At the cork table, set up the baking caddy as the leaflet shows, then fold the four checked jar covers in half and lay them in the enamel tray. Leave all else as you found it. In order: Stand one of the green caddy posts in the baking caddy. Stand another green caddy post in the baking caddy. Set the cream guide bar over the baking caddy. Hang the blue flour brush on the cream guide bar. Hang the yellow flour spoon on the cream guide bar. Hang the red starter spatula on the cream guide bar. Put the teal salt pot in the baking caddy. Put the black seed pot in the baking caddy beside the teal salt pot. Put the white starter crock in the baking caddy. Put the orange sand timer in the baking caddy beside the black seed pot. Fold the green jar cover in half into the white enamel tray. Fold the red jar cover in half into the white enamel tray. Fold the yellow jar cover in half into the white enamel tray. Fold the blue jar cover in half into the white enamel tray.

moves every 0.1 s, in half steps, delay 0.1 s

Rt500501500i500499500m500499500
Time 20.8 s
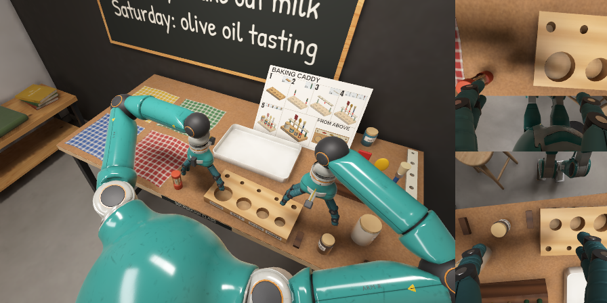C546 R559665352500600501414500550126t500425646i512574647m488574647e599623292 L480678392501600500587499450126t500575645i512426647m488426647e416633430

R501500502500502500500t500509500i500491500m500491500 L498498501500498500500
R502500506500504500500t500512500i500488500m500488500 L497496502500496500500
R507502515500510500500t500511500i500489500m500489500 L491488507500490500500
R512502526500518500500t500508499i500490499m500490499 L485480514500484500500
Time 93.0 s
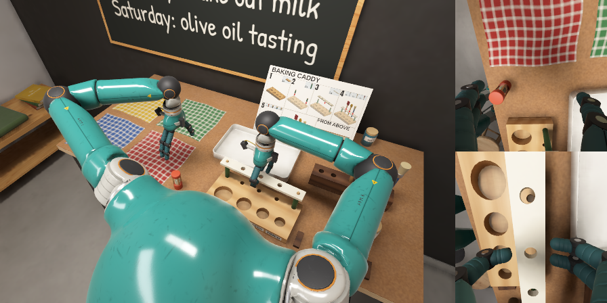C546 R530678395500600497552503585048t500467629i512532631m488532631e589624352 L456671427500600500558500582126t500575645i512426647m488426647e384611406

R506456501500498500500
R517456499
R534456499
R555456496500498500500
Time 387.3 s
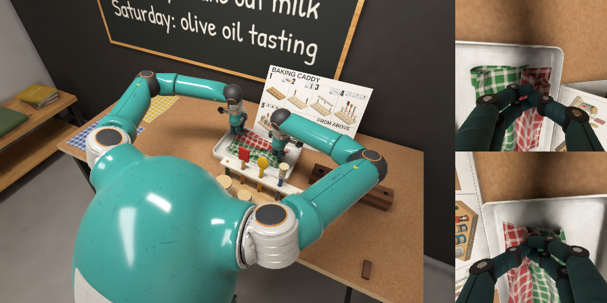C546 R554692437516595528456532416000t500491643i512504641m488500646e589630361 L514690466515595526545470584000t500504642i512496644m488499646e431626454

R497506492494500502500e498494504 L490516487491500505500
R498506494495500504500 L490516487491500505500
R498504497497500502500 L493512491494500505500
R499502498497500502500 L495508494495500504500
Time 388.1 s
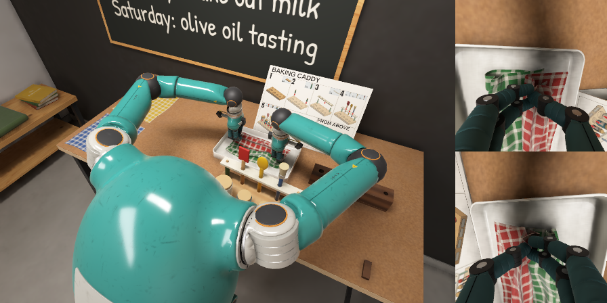C546 R553693435513596524455527415000t500491643i512504641m488500646e589629362 L512694463511598519546478586000t500504642i512496644m488499646e431628454

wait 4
R501498502502500499500 L500494500502500499500
R502496503 L501488502505500496500
R502490503503500498500 L502478503509500495500
R502488503505500496500 L502472503511500494500
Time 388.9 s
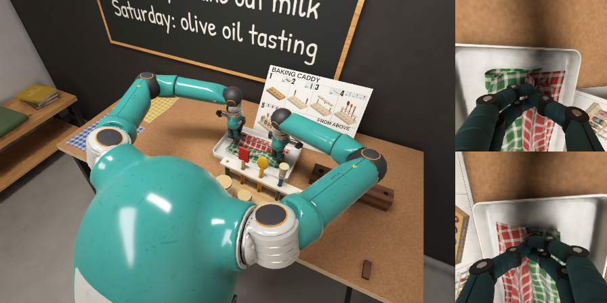C546 R554692436515596525456529415000t500491643i512504641m488500646e589629362 L512691463513597522545474585000t500504642i512496644m488499646e430627454

R504488505505500496500 L504468502512500493500
R505488506503500498500 L502468503512500493500
R503486508504500499500 L504468505512500493500
R502488506506500498500 L505470506512500493500
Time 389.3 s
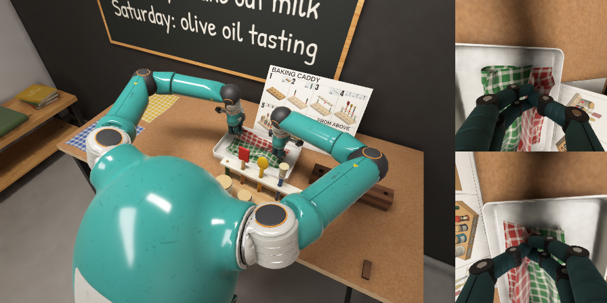C546 R554689437516594528456533416000t500491643i512504641m488500646e589628361 L513684464518593531544464583000t500504642i512496644m488499646e428623454

R505488506505500496500 L510474510511500494500
R506488508503500498500 L515478516508500494500m500523487
R506488511503500498500 L516480521508500494500
R506488511503500498500 L516480521508500497500
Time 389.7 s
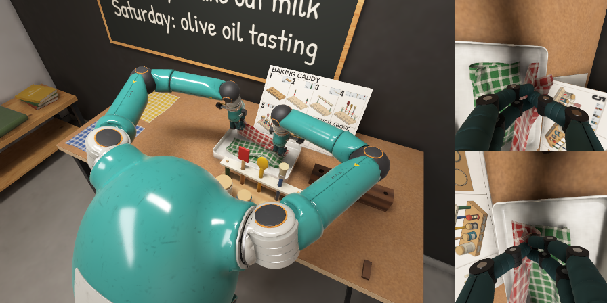C546 R556686439518593531457536417000t500491643i512504641m488500646e589627361 L516679467522590538542456580000t500504642i512496644m488499646e428622454

R506490511503500498500 L516482521508500497500
R507492509503500498500 L516486521506500495500
R505496509 L516494521t500480488
R503498508 L517500522e516494498
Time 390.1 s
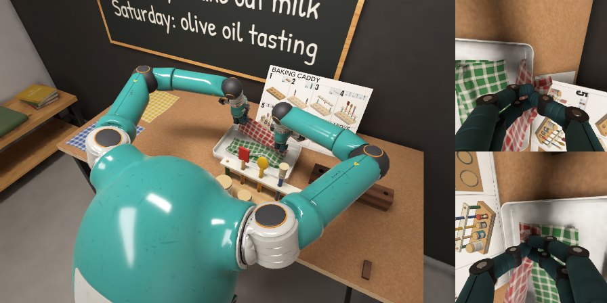C546 R557685441520592533457539418000t500491643i512504641m488500646e589626362 L519676472524588541540452578000t500504642i512496644m488499646e430621454

R503500508 L516504523
R506500508 L514506522
R504504505 L509514515498500501500
R501504502 L505518509497500502500
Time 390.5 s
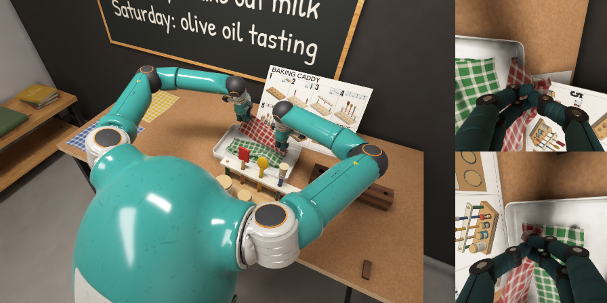C546 R558685443520592533457538418000t500491643i512504641m488500646e588626362 L522677476524588541541453578000t500504642i512496644m488499646e433621453

R500506500 L502522503497500502500
R500506500 L501524502497500502500
R500506500 L500520500497500502500
L500512500
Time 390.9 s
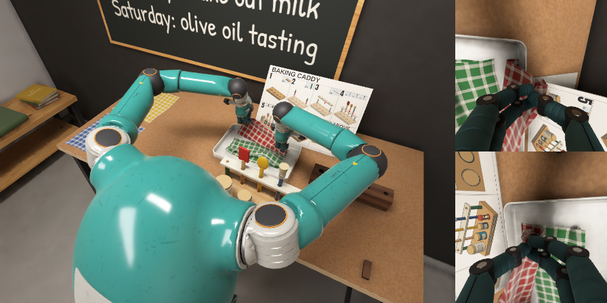C546 R558686443520592533458538418000t500491643i512504641m488500646e588626362 L523682477522589539541455579000t500504642i512496644m488499646e434623453

L500504500498500501500
hold
L500500500
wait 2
R499502498 L498502497497500500500
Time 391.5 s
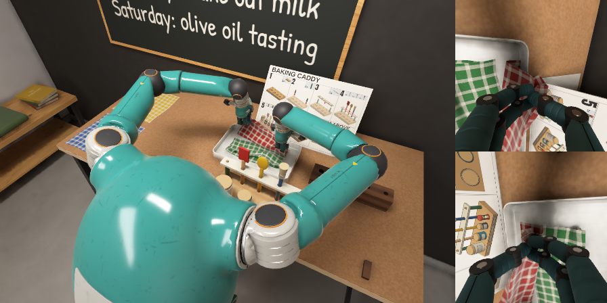C546 R558686443520592533458538418000t500491643i512504641m488500646e588627362 L522683477522590538542456580000t500504642i512496644m488499646e435624453

R498504497 L494504492496500501500
R496506495498500501500 L489510486495500504500
R497506492497500502500 L485512484494500505500
R495508491495500504500 L484514482491500505500
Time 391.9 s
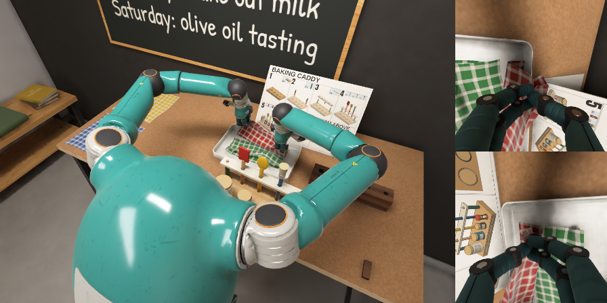C546 R557687442519593532457538418000t500491643i512504641m488500646e589627362 L521684474520591535542459581000t500504642i512496644m488499646e434625453

R495508491495500504500 L483514481491500505500
R494510492495500504500 L484514479492500506500
R494510489 L485514481492500506500
R494510489496500501500 L484516479489500506500
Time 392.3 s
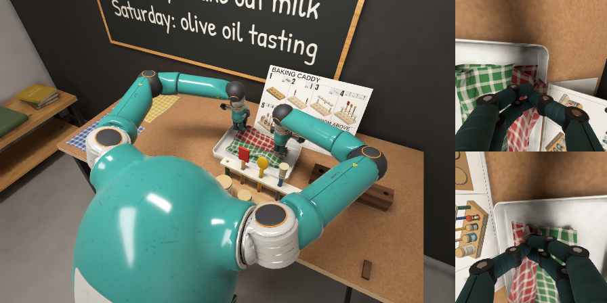C546 R556689440517594529456534417000t500491643i512504641m488500646e589628362 L517687470517594529544466583000t500504642i512496644m488499646e432626454

R494510489494500502500 L484518479491500505500
R494510489495500504500 L487518480491500505500
R494510489495500504500 L487516480491500505500
R494510489 L488512481491500505500
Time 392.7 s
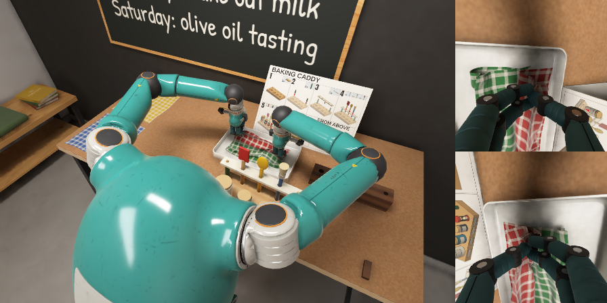C546 R555691438515595526456530415000t500491643i512504641m488500646e589629362 L514691466513597523545474586000t500504642i512496644m488499646e431627454

R494508489496500501500 L487512483491500507500
R494508489494500502500 L487512483491500507500
R493508491495500504500 L489512483491500505500
R494508492497500502500 L492510486492500503500t500479487
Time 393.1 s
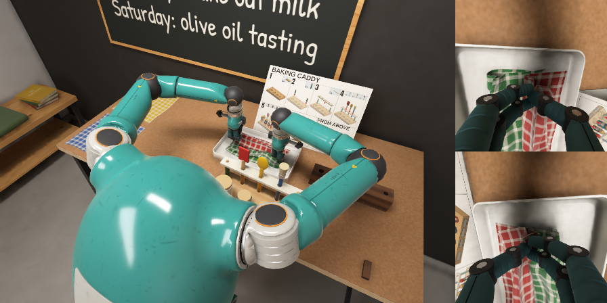C546 R553693435513596523455526414000t500491643i512504641m488500646e589630362 L511694461509598516546482587000t500505642i512496644m488499646e431629454

R498504494 L495506491495500504500
R500502497498500501500
L499500498
hold
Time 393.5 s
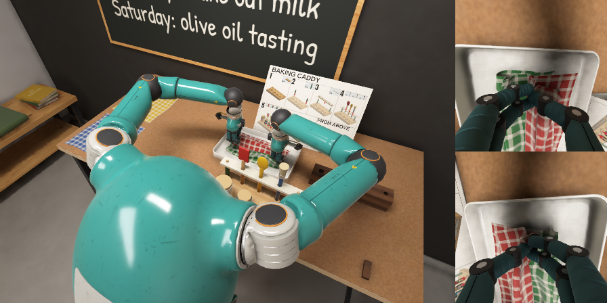C546 R553694434512597522455525414000t500491643i512504641m488500646e589630362 L510695460507599513546485588000t500504642i512496644m488499646e431629454

hold
R500498500 L502494503502500499500
R500496503502500499500 L504486505505500496500
R502490506505500496500 L506476508509502493500
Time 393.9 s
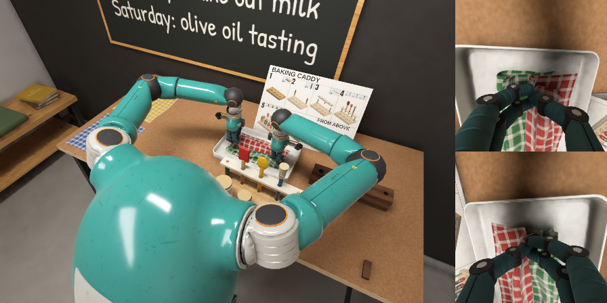C546 R553694434512597522455525414000t500491643i512504641m488500646e589630362 L510694460508599514546484587000t500504642i512496644m488499646e431628454

R505486509506500495500 L507470509514502492500
R506484508508500497500 L507466512514500492500
R506484508506500498500 L510464513514500492500i500514492
R506484511505500496500 L511466514515500491500
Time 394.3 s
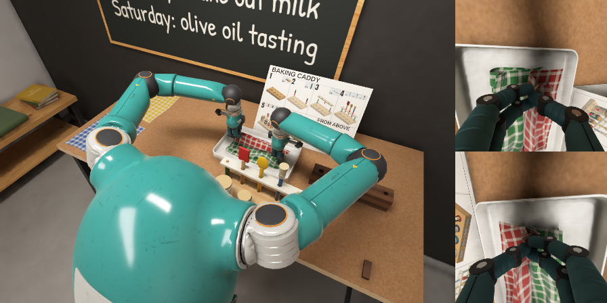C546 R554691436515595526456530415000t500491643i512504641m488500646e589629361 L512688463514596524545473585000t500504642i512496644m488499646e429625454

R507486512506500495500 L512470516515500491500
R506488511508500497500 L515474519515500491500e502482499
R507488509508500497500 L518476524514500492500
R509486511506500495500 L520478525514500492500
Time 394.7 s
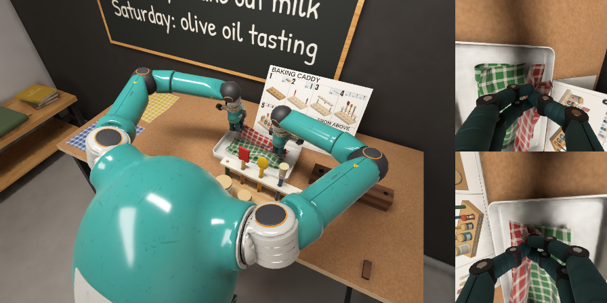C546 R555688439517594531457535417000t500491643i512504641m488500646e589627361 L515681467520592535543460581000t500504642i512496644m488499646e429621454

R507490512505500496500 L518484524512500493500
R506494511 L520492525509500495500
R506496511 L521500527
R506498511 L520506525500500500500
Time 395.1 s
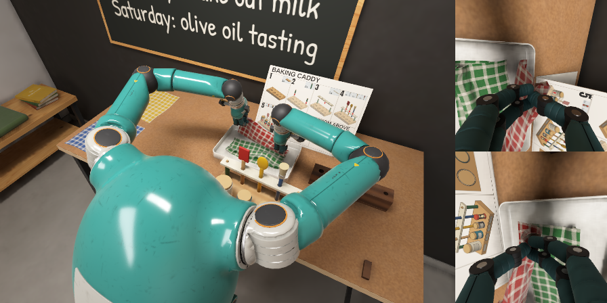C546 R557686441519592533457539418000t500491643i512504641m488500646e589627362 L520678472524588542541452578000t500504642i512496644m488499647e431622453

R505500509 L517510522498500501500
R504502505 L508518514495500504500
R501506502498500501500 L502526506491500505500
R499508498 L497528500489500506500
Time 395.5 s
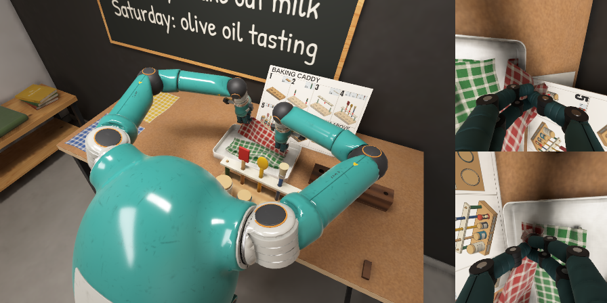C546 R558686443519592533458538418000t500491643i512504641m488500646e589627362 L522680476523589540541454579000t500504642i512496644m488499647e434623453

R498510497497500502500 L495528496488500507500
R496510495495500504500 L491526489486500508500
R494510492494500502500 L488522484486500508500
R495510491494500502500 L485520484485500509500
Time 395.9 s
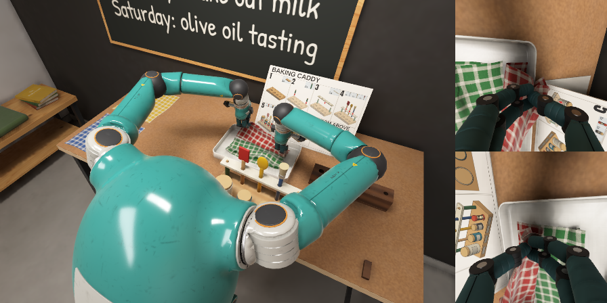C546 R557688442517594530457535417000t500491643i512504641m488500646e588628363 L521687474517594530544465583000t500504642i512496644m488499647e436626453

R495510491494500505500 L485522484485500509500
R495510491494500505500 L485522484483500508500
R495510491494500502500 L486522485483500508500
R495510491494500502500 L489518486485500509500
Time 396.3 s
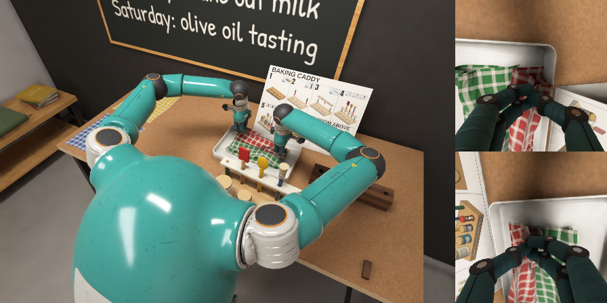C546 R556690440515595526456530415000t500491643i512504641m488500646e588629363 L517692471511598518545478586000t500504642i512496644m488499646e436629453

R495510491 L489518483486500508500
R497508492497500502500 L489516483488500507500
R497508492495500504500 L489516486488500507500
R496506495 L491514492491500507500
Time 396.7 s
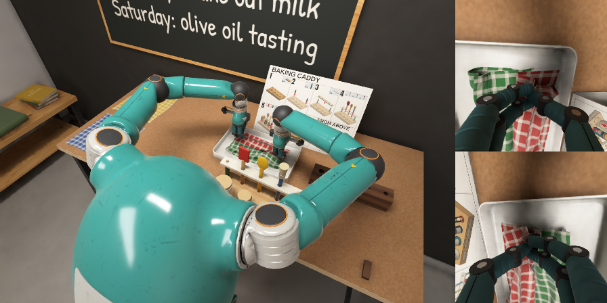C546 R555692438513596523455527415000t500491643i512504641m488500646e588630363 L515696467505599508547490588000t500504642i512496644m488499646e438631452

R498504497498500501500 L494510495494500505500
R499502498
L499500498
L500500500
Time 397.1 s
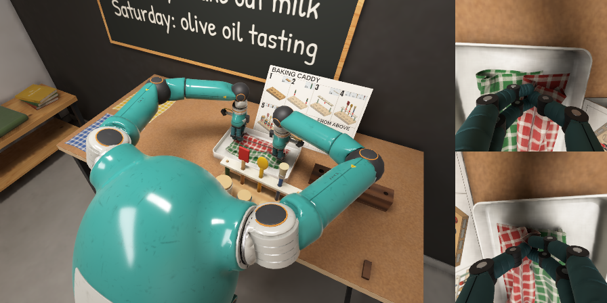C546 R554693437512597522455525414000t500491643i512504641m488500646e588630363 L514697466503600504547495588000t500504642i512496643m488499646e438631452

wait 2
R499500498 L499502498497500502500
R498502497498500501500 L496504495495500504500
R499502496 L495508494491500505500
R499502496 L494510492489500506500
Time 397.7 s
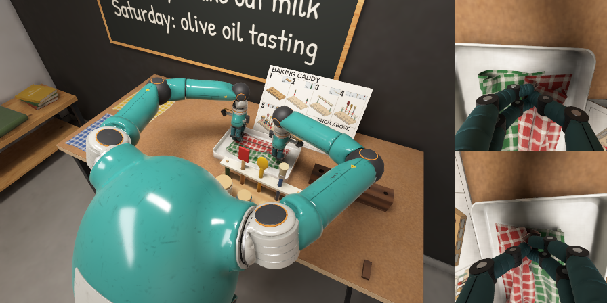C546 R554693437512597521455524414000t500491643i512504641m488500646e588630363 L513698465500600501547499588000t500504642i512496643m488499646e439632452

R498502494 L493508491489500506500
R498502494497500500500 L492506486492500506500
R498502494 L491504485495500504500
R495502494498500501500 L491504485495500504500
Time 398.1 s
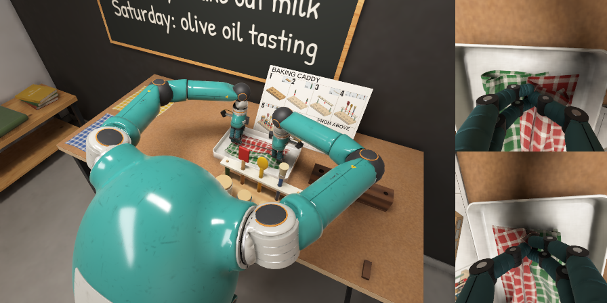C546 R553694435512597520455523414000t500491643i512504641m488500646e588631362 L512700462497600495547506588000t500504642i512496643m488499646e440633452

R497502492 L489502486
R497502492498502501500 L491502485497500502500
L490500487497500502500
R498500497 L494500492
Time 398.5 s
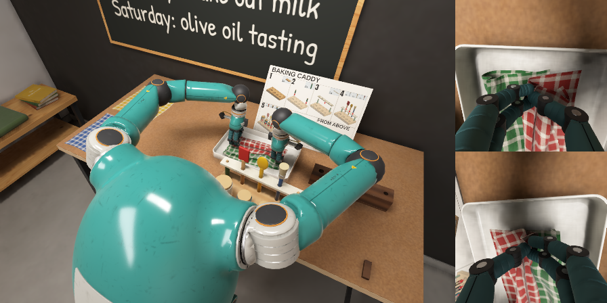C546 R553694434511598519454522414000t500491643i512504641m488500646e588631362 L509700459495600492546509588000t500504642i512496643m488500646e438633452

R498500497
L499502498
hold
hold
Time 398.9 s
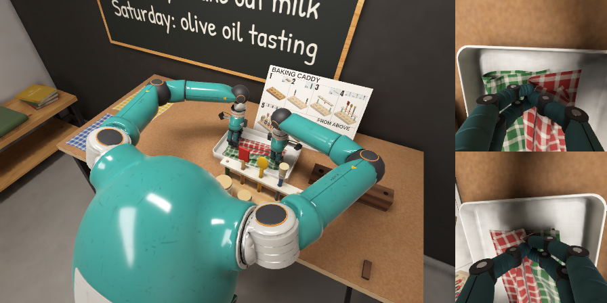C546 R552694434511598519454522414000t500491643i512504641m488500646e588631362 L509700458495600492546509588000t500504642i512496643m488500646e438633452

hold
R501498502498500501500 L500496503
R502494503e500488503 L501492504
R504484505498500501500 L504482505503500498500
R505478506497500502500 L505472506505500496500i500514493
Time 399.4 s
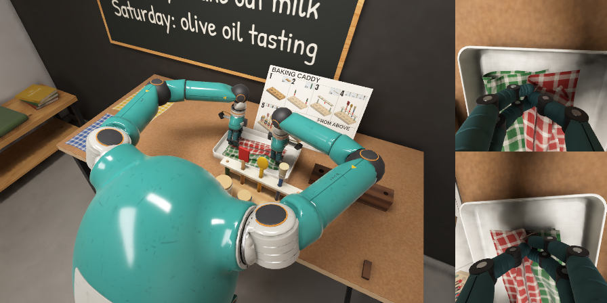C546 R552694434511598519454521414000t500491643i512504641m488500646e588630362 L509699458495600492546509588000t500504642i512496643m488500646e438633452

R506474511495500504500 L506466508506500495500
R506476511494500502500 L506466508506500495500
R506476511496500501500 L505468509508500497500
R506474511496500501500 L506466511506500498500e500474500
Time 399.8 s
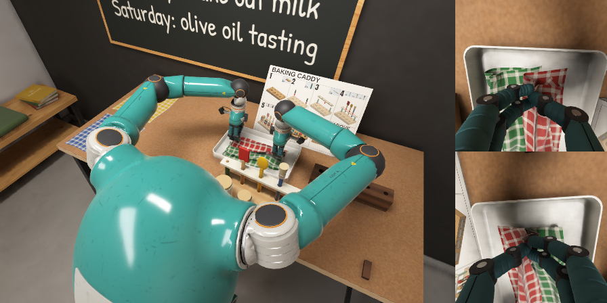C546 R554688436509598515454517413000t500491643i512504641m488500646e587627364 L511691460499600497546503588000t500504642i512496643m488500646e437628453

R509470511495500504500 L507462509505500496500
R508464514 L509460511506500495500
R509462515497500502500 L510458513508500497500
R509460518496500501500 L509456515506500498500
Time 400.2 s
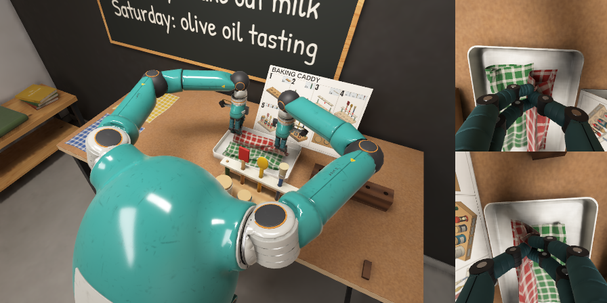C546 R555682438507599513454514413000t500491643i512504641m488500646e586624365 L512684462501600501547498588000t500504642i512496644m488500646e437624453

R512460519 L511456517505500496500
R511460517498500501500 L509458515506500495500
R508458514497500502500 L507456512508500497500
R506456511 L506454508506500498500
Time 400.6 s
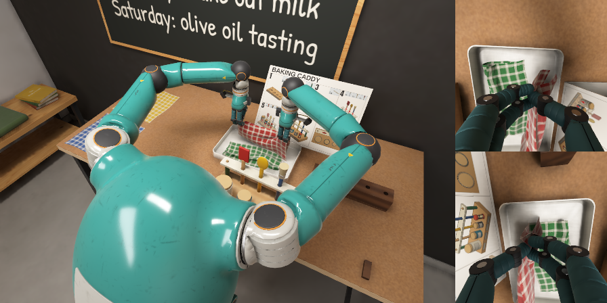C546 R557673442506599510454512412000t500491643i512504641m488500646e584620368 L514675466504600506546493588000t500504642i512496644m488500646e438620452

R500458500 L500456500
R495458491 L495458491
R492458486 L491458485
R492460486 L491460485
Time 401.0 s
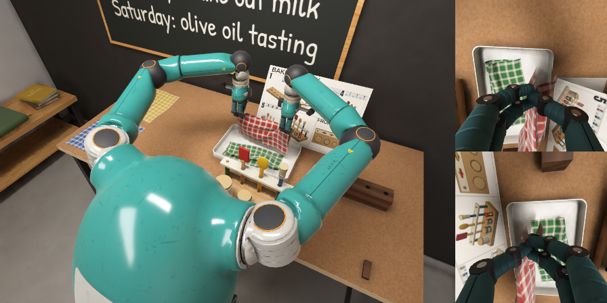C546 R557663442505599509454511412000t500491643i512504641m488500646e583615368 L514664466505600509546490588000t500504642i512496644m488499646e437614452

R494470489e501478494 L494472489
R498484494497500500500 L498484494
R499494498
L499498498
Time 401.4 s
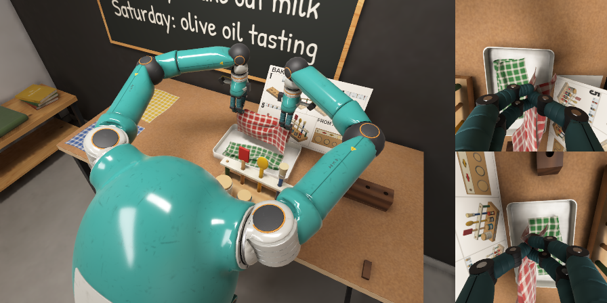C546 R556657440505599509454510412000t500491643i512504641m488500646e582612368 L513658464505600509546490588000t500504642i512496644m488499646e436611452

R500500500
L500500500
hold
hold
